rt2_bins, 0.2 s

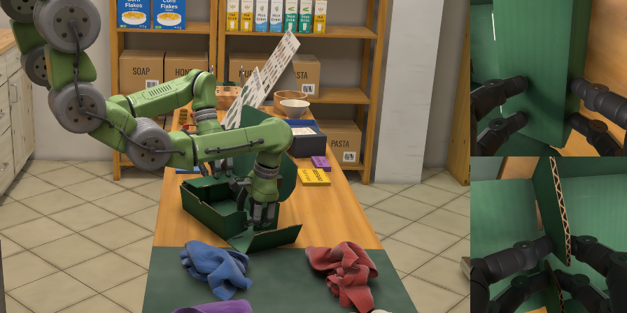R 524 -173 874, -7 24 -97, 0 97 24, 0, tips 18 -2 141, 18 12 144, -18 8 144, -18 -5 142. L 538 46 925, 0 -46 -89, -6 89 -46, 37, tips 18 27 147, 18 -26 147, -18 -27 146, -18 27 146. Base. Camera -272 -1541 1592, 45 83 -33, 88 -47 3

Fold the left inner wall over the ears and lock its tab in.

0 128 128 128 128 128 128 255 128 128 128 128 128 128 128 128 128 128 128 128 128 128 128 128 128 128 180 128 128 128 128 128 128 128 128 128 128 128 128 128 128 128
